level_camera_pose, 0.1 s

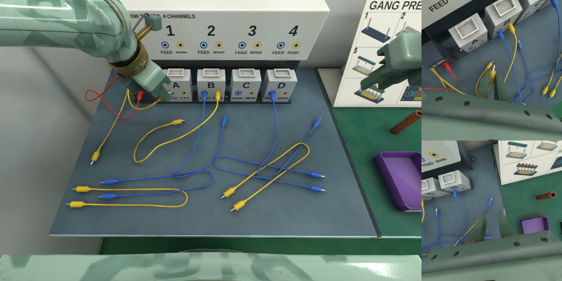R 345 295 317, 0 94 35, 100 0 -1, 26. L -116 361 349, 24 94 24, 72 0 -70, 12. Base. Head 0 59. Camera 508, 0 86 51, 100 0 0
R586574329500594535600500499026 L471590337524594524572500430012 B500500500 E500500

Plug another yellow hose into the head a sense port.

L474595339519594527582499443000
